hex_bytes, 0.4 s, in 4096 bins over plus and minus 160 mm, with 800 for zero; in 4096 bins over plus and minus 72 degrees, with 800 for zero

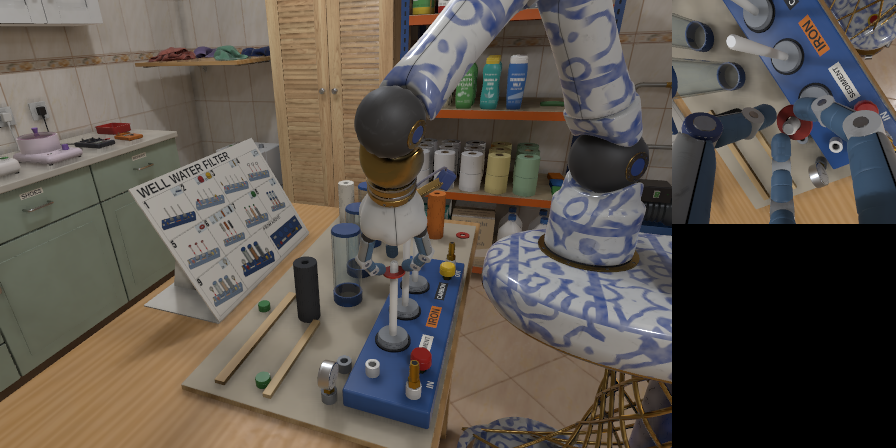R 73 313 556, 8 90 43, 2 43 -90, 23, tips 0 -16 145, 19 7 147, -20 9 147. Base. Camera 1308, -2 41 91, 100 4 0

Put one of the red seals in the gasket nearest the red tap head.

7D98498978448A17BBF24800800800800800800800800800800800800
